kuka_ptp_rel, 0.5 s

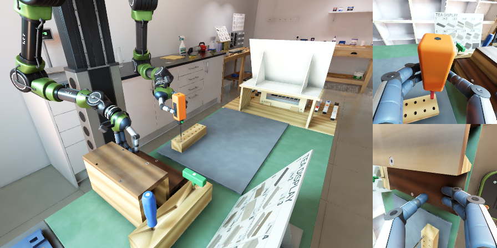R joints -20 -38 121 -53 -21 -131, 383 -177 101, 53 -6 -85, -84 -15 -51, 26, tips 0 -22 145, 12 22 147, -12 21 146. L joints -22 -29 125 52 -41 47, 444 33 213, 90 -20 -38, -23 -97 -4, 35, tips 0 25 143, 12 -27 146, -12 -26 146. Torso joints 727. Base. Camera 932 -538 534, -55 70 -46, 79 61 -1

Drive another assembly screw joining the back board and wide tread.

R: PTP_REL {A1 -0.05, A2 -0.06, A3 0.01, A4 -0.26, A5 0.00, A6 0.28}
R: GRIP(42.2)
L: PTP_REL {A1 0.09, A2 0.19, A3 2.76, A4 -2.46, A5 -1.93, A6 3.30}
L: GRIP(19.5)
